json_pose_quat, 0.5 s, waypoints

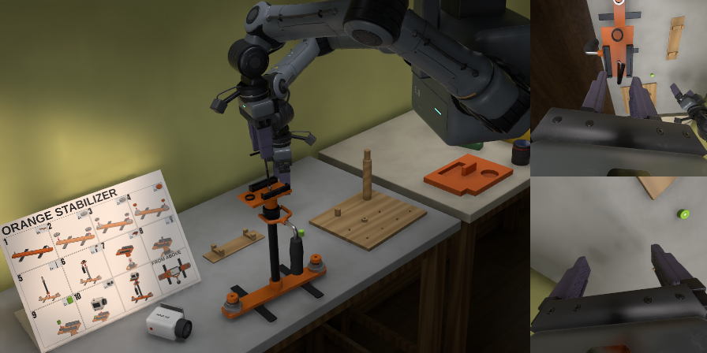R 395 -309 104, 0 0 -100, 0 100 0, 94. L 492 67 395, -8 -1 -100, 22 -98 -1, 36. Base. Camera 671 1467 1049, -11 -88 -46, -99 16 -6
{"right": {"position": [0.395, -0.309, 0.104], "rotation": [0.000, 0.000, 1.000, 0.000], "gripper": 0.094}, "left": {"position": [0.492, 0.067, 0.395], "rotation": [0.001, -0.993, -0.111, 0.041], "gripper": 0.036}, "base": [0.000, 0.000, 0.000]}

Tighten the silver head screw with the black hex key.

{"left": {"position": [0.488, 0.066, 0.347], "rotation": [0.002, -0.993, -0.115, 0.039], "gripper": 0.037}}
